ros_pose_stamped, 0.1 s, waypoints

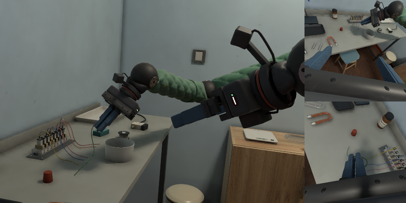R 868 99 135, 52 46 -72, 85 -32 41, 5. L 592 381 262, 67 -57 -48, -62 -78 8, 110. Camera 618 873 366, 12 -98 -18, -99 -14 7
right_pose: {position: {x: 0.8681, y: 0.0988, z: 0.1349}, orientation: {x: -0.721, y: -0.583, z: -0.373, w: 0.018}}
right_gripper: {position: 0.0045}
left_pose: {position: {x: 0.5916, y: 0.3807, z: 0.2623}, orientation: {x: 0.819, y: -0.262, z: 0.470, w: 0.198}}
left_gripper: {position: 0.1100}

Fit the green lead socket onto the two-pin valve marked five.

right_pose: {position: {x: 0.8938, y: 0.0832, z: 0.1414}, orientation: {x: -0.661, y: -0.669, z: -0.339, w: -0.027}}
right_gripper: {position: 0.0000}
left_pose: {position: {x: 0.5916, y: 0.3809, z: 0.2619}, orientation: {x: 0.819, y: -0.263, z: 0.471, w: 0.198}}
